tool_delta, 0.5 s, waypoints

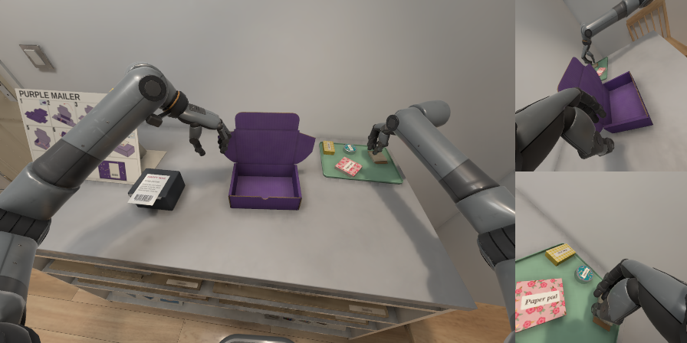R 432 460 576, 0 100 0, 0 0 100, 11, tips 17 31 123, 24 57 125, 6 60 125, -14 59 121. L -129 354 439, 0 100 0, -95 0 -32, 40, tips 17 -18 124, 26 -74 125, 6 -75 125, -15 -75 121. Base. Camera 1385, 0 71 70, 100 0 0

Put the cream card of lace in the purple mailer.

R497501500500500500499t500500500i501507500m500503500r499502499 L500500500500500500499t500500500i500500500m500500500r500500500 B500500500
